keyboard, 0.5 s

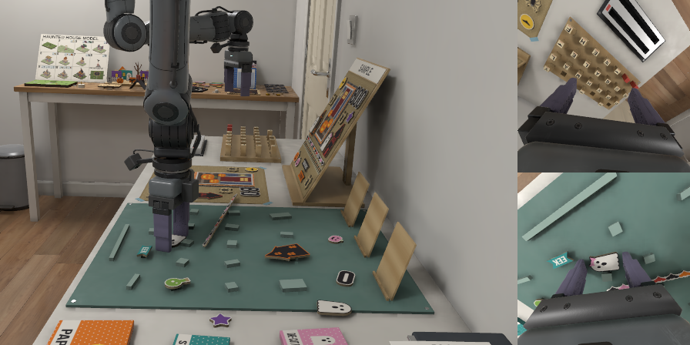R -144 397 889, 0 100 0, 27 0 96, 66. L -60 222 1648, 0 100 0, -53 0 85, 94. Base. Camera 1214, 1 29 96, 100 -4 0

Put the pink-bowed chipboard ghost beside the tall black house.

R> x17
